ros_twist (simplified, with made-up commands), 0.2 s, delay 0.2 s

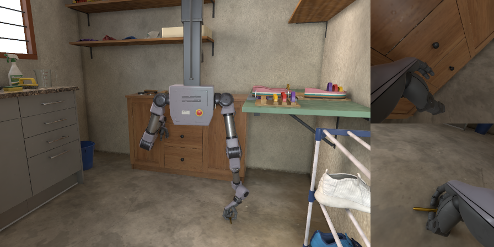R -61 -279 2, -38 -10 -92, 24 95 -21, 6, tips 16 31 108, 22 62 109, 5 44 75, -11 40 66, -27 37 60. L 440 300 446, 0 0 -100, -94 34 0, 74, tips 15 -2 125, 25 -91 126, 5 -91 125, -11 -40 66, -27 -38 59. Base. Camera -1634 -161 1049, 97 13 -22, 13 -99 0

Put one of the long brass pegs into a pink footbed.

right_twist: {linear: {x: 0.000, y: 0.000, z: 0.000}, angular: {x: 0.00, y: 0.00, z: 0.00}}
right_gripper: {position: 0.006}
right_thumb: {thumb_x: 0.000, thumb_y: 0.000, thumb_z: 0.000}
right_index: {index_x: 0.000, index_y: 0.000, index_z: 0.000}
right_middle: {middle_x: 0.000, middle_y: 0.000, middle_z: 0.000}
right_ring: {ring_x: 0.000, ring_y: 0.000, ring_z: 0.000}
right_little: {little_x: 0.000, little_y: 0.000, little_z: 0.000}
left_twist: {linear: {x: 0.000, y: 0.000, z: 0.000}, angular: {x: 0.00, y: 0.00, z: 0.00}}
left_gripper: {position: 0.074}
left_thumb: {thumb_x: 0.000, thumb_y: 0.000, thumb_z: 0.000}
left_index: {index_x: 0.000, index_y: 0.000, index_z: 0.000}
left_middle: {middle_x: 0.000, middle_y: 0.000, middle_z: 0.000}
left_ring: {ring_x: 0.000, ring_y: 0.000, ring_z: 0.000}
left_little: {little_x: 0.000, little_y: 0.000, little_z: 0.000}
cmd_vel: {linear: {x: 0.000, y: 0.000}, angular: {z: 0.00}}
